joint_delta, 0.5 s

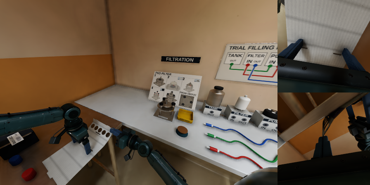R joints 10 10 -25 103 55 -23 -20, 535 -6 45, 74 67 0, -63 70 32, 1. L joints 99 30 -113 85 100 -74 3, 514 156 14, -1 2 -100, 75 66 0, 110. Torso joints 358. Base. Camera 116 -28 460, 87 -28 -41, -31 -95 0

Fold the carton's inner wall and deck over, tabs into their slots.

R530548416546292531316499 L493496494497494506506501 B500500500
